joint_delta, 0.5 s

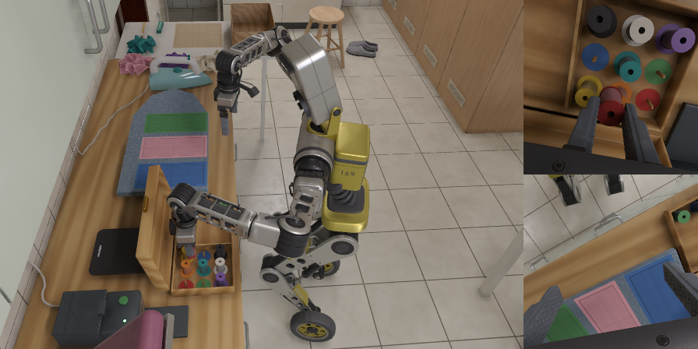R joints 142 1 -100 73 -37 98 -109, 336 59 260, 0 0 -100, 0 100 0, 110. L joints -4 110 12 98 111 -94 27, 362 459 103, 0 0 -100, -26 97 0, 26. Torso joints 306. Base. Camera 51 1153 1128, 11 -70 -70, -98 -18 3

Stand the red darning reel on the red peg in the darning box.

L509471473393458478385496 B500500500
